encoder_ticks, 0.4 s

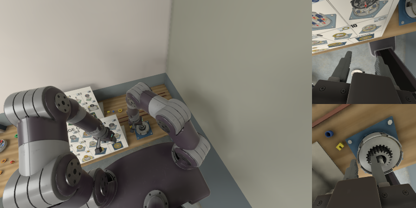R joints -28 43 43 77 0 16 43, 397 -7 931, 1 0 -100, -25 -97 -1, 31. L joints -2 10 45 118 0 8 -23, 307 179 1045, 0 0 -100, -42 -91 0, 54. Torso joints 890. Base. Camera 10 -24 1755, 54 -20 -82, -34 -94 0
1726,2540,2537,2928,2048,2227,2535,31,2021,2162,2557,3389,2051,2134,1792,54,890,0,0,2048

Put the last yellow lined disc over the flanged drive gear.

1725,2484,2534,2967,2047,2248,2537,31,2138,2165,2553,3386,2055,2138,1694,34,890,0,0,2048
